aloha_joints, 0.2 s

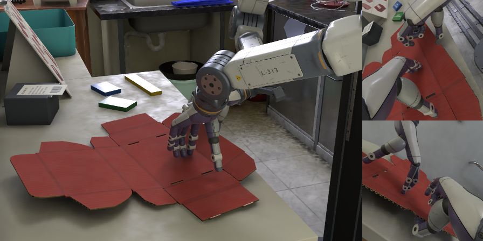R joints -1 24 -63 106 -62 -62 87, 411 -43 814, 56 2 -83, 83 2 56, 33, tips 16 13 109, 16 78 107, 6 44 74, -10 40 66, -22 39 60. L joints 60 35 -97 93 79 -42 -31, 453 65 809, 0 13 -99, -6 99 13, 96, tips 15 12 123, 21 -106 124, 5 -105 125, -13 -107 122, -28 -104 102. Torso joints 787. Base. Camera 941 912 1311, -42 -82 -39, -89 46 0
[1.051, 0.606, -1.691, 1.615, 1.374, -0.728, -0.547, 1.00, 0.015, 0.012, 0.123, 0.021, -0.106, 0.124, 0.005, -0.105, 0.125, -0.013, -0.107, 0.122, -0.028, -0.104, 0.102, -0.016, 0.415, -1.096, 1.846, -1.079, -1.079, 1.513, 0.34, 0.016, 0.013, 0.109, 0.016, 0.078, 0.107, 0.006, 0.044, 0.074, -0.010, 0.040, 0.066, -0.022, 0.039, 0.060, 0.787, 0.000, 0.000, 0.000]

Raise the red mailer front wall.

[1.029, 0.589, -1.700, 1.577, 1.365, -0.719, -0.560, 1.00, 0.015, 0.012, 0.123, 0.021, -0.106, 0.124, 0.004, -0.107, 0.126, -0.013, -0.107, 0.122, -0.028, -0.104, 0.102, -0.008, 0.415, -1.092, 1.853, -1.106, -1.078, 1.517, 0.32, 0.016, 0.015, 0.107, 0.016, 0.078, 0.107, 0.006, 0.044, 0.074, -0.010, 0.040, 0.065, -0.021, 0.039, 0.060, 0.787, 0.000, 0.000, 0.000]
